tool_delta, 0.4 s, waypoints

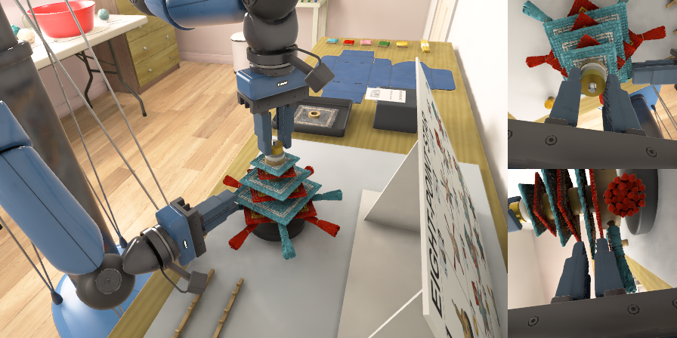R -67 395 440, 72 0 69, 0 100 0, 12. L 17 290 463, 0 100 0, -88 0 -48, 27. Base. Camera 473, -3 59 80, 100 6 0

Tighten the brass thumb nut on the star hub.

R500500508 L499500501500500500473 B500500500
